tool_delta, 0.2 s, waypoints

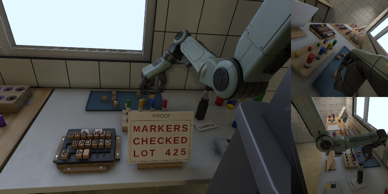R 58 410 673, 0 100 0, -97 0 -23, 6, tips 22 38 129, 25 73 131, 8 54 76, -13 51 68. Base. Camera 470, 4 54 84, 100 -8 0

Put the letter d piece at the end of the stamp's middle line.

R508558488500501475494t501508497i501492496m500500501r500500500 B500500500
